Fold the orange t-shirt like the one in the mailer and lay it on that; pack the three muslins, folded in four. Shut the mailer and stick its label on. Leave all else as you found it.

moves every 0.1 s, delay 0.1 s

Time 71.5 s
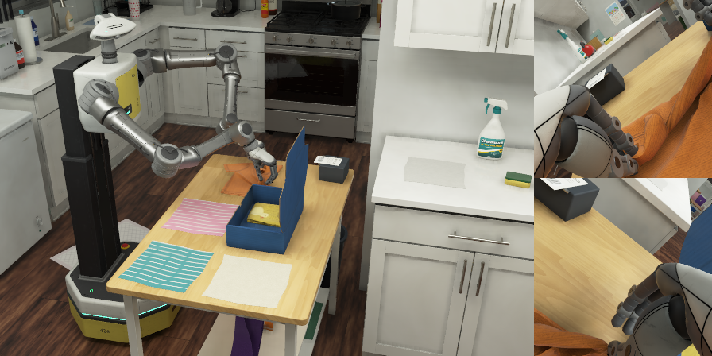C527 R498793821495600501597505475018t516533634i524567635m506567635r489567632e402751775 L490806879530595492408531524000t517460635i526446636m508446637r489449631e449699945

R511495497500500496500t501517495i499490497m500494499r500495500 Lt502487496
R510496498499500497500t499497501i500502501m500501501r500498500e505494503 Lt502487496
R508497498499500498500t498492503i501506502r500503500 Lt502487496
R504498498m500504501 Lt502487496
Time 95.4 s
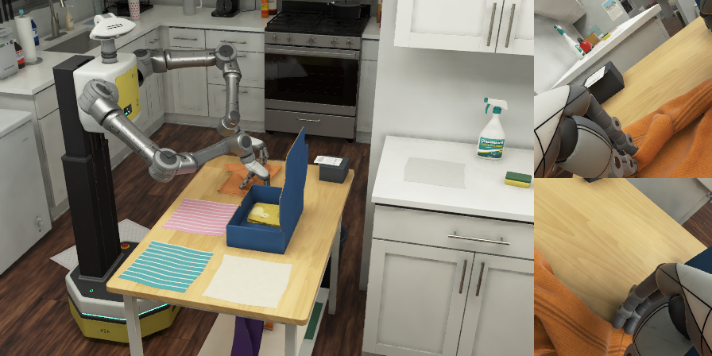C527 R487810825480598505595521476058t509493634i524565634m506568633r489573632e399757776 L490805879527596493407528524000t517460635i525446636m507445636r489446632e449699947

R499501500t502510500 L497500500t498512499i501481500m499483499r500481501
R499501500t501509500 Lt498513500i500483500m500484500r500488500
R499501500t502509500 L498500500i499490499m500491500r500492499
R499500499t502509500 L497499501t500502500
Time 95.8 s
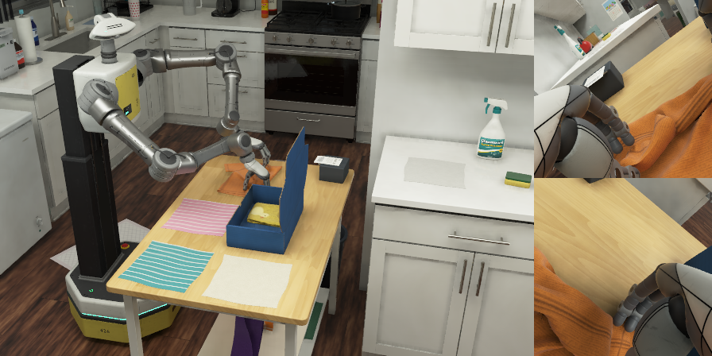C527 R487810825480598505595521476047t511506634i524568634m506570634r489574632e399757776 L490806879527596493407528524029t515472634i525427636m507427635r489429632e449699947

Rt502510500
R498500500t502511500 L497499501r500499500
R498499500t502511500
L497499500
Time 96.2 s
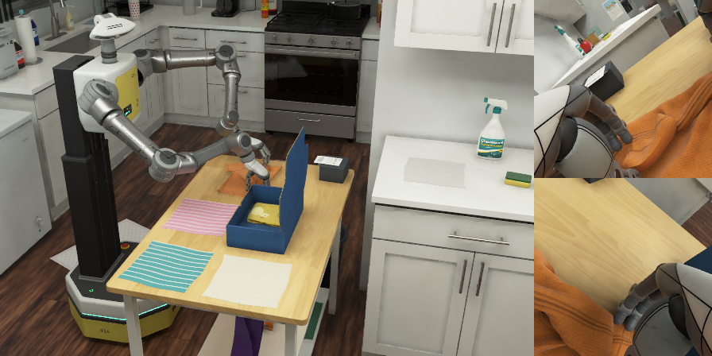C527 R487809825480598505595521476036t513519634i524571635m506572635r489574632e399756776 L489805880527596493407528523030t515472634i524426635m507426635r489426631e449699948

Rt501507500 L498499500
Rt501506500
Rt501509499i500496499m500498500r500497500
Rt502519495i499489497m500494499r500494500
